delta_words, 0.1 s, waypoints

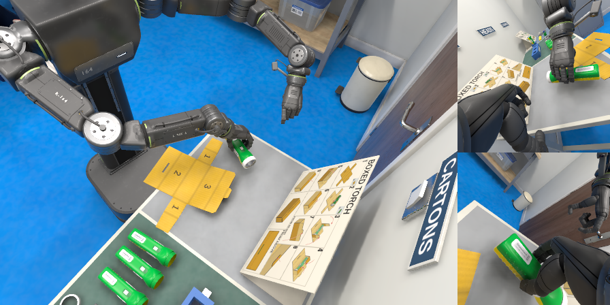R 98 851 568, 12 97 -20, 85 0 53, 32, tips 13 16 105, 18 61 105, 3 60 105, -11 60 102, -23 56 92. L 244 770 642, -2 100 -8, 18 9 98, 32, tips 12 -9 91, 13 -70 91, 5 -37 62, -8 -34 55, -18 -33 50. Base. Camera 917, 6 84 53, 100 -8 0

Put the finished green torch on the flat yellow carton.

R left 16 up 4 near 12 cw 6 close 15t500519496i500491498m500494499r500497499l500499500 L left 1 tipaway 0 open 1t501500501i500499501m500500499r499500500l500500500 B500500500
